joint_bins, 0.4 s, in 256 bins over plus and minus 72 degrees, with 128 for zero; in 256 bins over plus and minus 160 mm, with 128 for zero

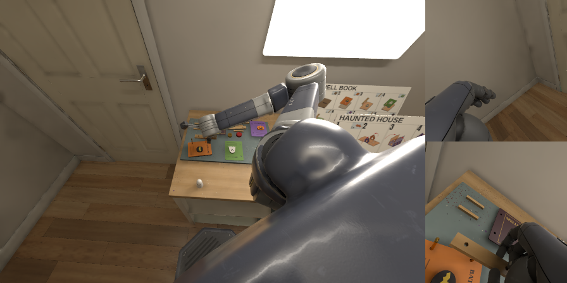R joints 64 91 -119 112 41 -74 114, 442 -343 70, 1 0 -100, 66 -75 1, 7, tips 18 32 105, 18 63 108, 6 45 63, -11 43 56, -22 42 51. L joints 96 47 -25 136 68 -110 27, 310 393 299, 35 -11 -93, -84 -48 -25, 96, tips 15 12 123, 21 -106 124, 4 -106 125, -13 -107 122, -28 -104 102. Torso joints 572. Base. Head -41 52. Camera 89 -50 627, 46 -41 -79, -66 -75 0

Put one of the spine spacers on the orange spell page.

123 128 128 122 127 140 115 0 128 128 128 128 128 128 128 128 128 128 128 128 128 128 128 128 128 128 128 128 128 128 255 128 128 128 128 128 128 128 128 128 128 128 128 128 128 128 128 128 128 128 128 128
